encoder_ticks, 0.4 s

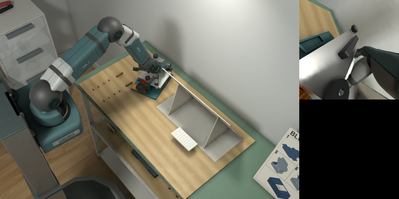R joints -10 64 92 -15 -22, 666 109 74, 10 -21 -97, 89 46 0, 96, tips 15 -22 118, 21 112 120, 4 111 123. Torso joints 855. Base. Camera -62 -895 1467, 33 52 -78, 83 -56 -2
1934,2781,3096,1872,1801,96,15,-22,118,21,112,120,4,111,123,855,0,0,2048

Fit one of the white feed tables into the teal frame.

1933,2788,3092,1868,1801,96,13,-5,123,21,97,125,5,97,126,855,0,0,2048
